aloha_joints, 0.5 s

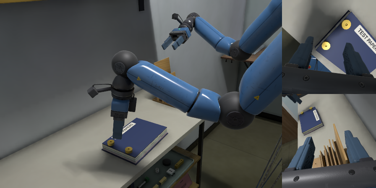R joints 33 31 87 69 -110 120, 590 -314 1069, 35 82 -45, 88 -46 -14, 60. L joints 3 24 92 0 -106 -163, 603 242 926, 18 1 -98, 33 -94 6, 60. Torso joints 686. Base. Camera 271 812 1336, 36 -84 -41, -93 -38 -5
[0.051, 0.425, 1.614, 0.002, -1.855, -2.845, 0.64, 0.578, 0.533, 1.516, 1.211, -1.919, 2.102, 0.64, 0.686, 0.000, 0.000, 0.000]

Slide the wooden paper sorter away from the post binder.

[0.051, 0.425, 1.616, 0.002, -1.856, -2.845, 0.64, 0.592, 0.517, 1.561, 1.220, -1.919, 2.139, 0.64, 0.686, 0.000, 0.000, 0.000]
